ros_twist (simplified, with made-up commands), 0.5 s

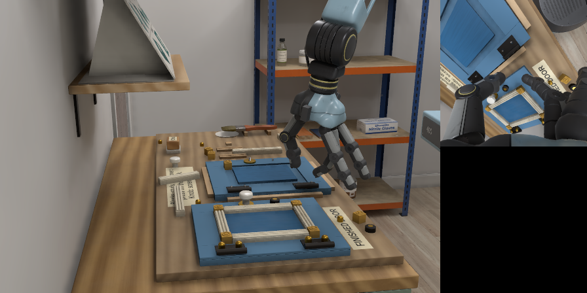R 542 176 116, 12 -13 -98, -78 60 -17, 33, tips 0 -29 176, 30 124 157, 0 27 178, -30 119 162. Base. Camera 743 1292 507, 0 -95 -30, -100 1 -1

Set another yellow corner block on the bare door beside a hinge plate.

twist: {linear: {x: -0.130, y: 0.136, z: -0.043}, angular: {x: -0.24, y: 0.28, z: 1.50}}
gripper: {position: 0.033}
thumb: {thumb_x: 0.000, thumb_y: 0.000, thumb_z: 0.000}
index: {index_x: 0.000, index_y: 0.000, index_z: 0.000}
middle: {middle_x: 0.000, middle_y: 0.000, middle_z: 0.000}
ring: {ring_x: 0.000, ring_y: 0.000, ring_z: 0.000}
cmd_vel: {linear: {x: 0.000, y: 0.000}, angular: {z: 0.000}}
